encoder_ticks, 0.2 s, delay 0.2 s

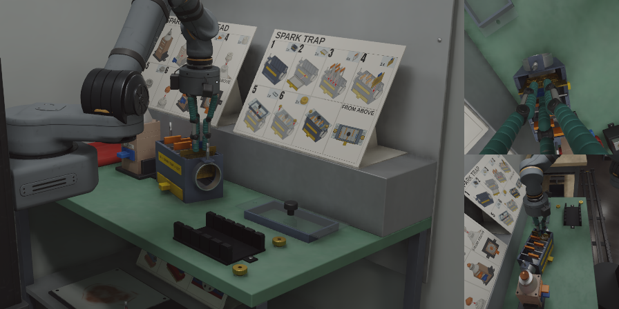R joints 47 -75 40 86 -16 63 -95, 539 79 138, 0 1 -100, -97 -26 0, 14. Torso joints 846. Camera -563 -1228 625, 65 70 -29, 73 -68 1
2588,1199,2500,3029,1861,2768,965,14,846

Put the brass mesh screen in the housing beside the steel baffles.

2614,1169,2532,3014,1866,2749,975,0,846
